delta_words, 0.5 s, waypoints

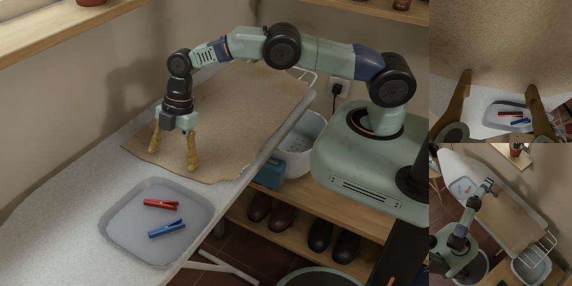R -97 592 667, -14 97 -21, 85 0 -53, 100. Camera 1492, 0 64 77, 100 0 0

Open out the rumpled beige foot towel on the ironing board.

R right 33 up 88 away 22 tipaway 13 ccw 9 tipright 4 open 1
